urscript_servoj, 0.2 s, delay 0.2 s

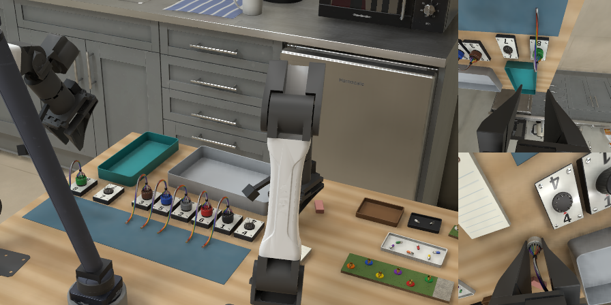R joints 9 17 110 51 92 30, 355 -237 12, 4 -2 -100, 37 93 -1, 24. L joints 12 -20 124 43 89 -5, 335 242 126, 54 -13 -83, 28 96 3, 42. Camera -740 -488 778, 83 28 -47, 33 -95 1
servoj([0.1527, 0.2993, 1.9132, 0.8913, 1.6014, 0.5302]) # right
rq_move(174) # right
servoj([0.2082, -0.3488, 2.1568, 0.7471, 1.5512, -0.0800]) # left
rq_move(112) # left

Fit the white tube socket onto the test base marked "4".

servoj([0.1549, 0.2693, 1.8750, 0.9963, 1.6019, 0.7018]) # right
rq_move(209) # right
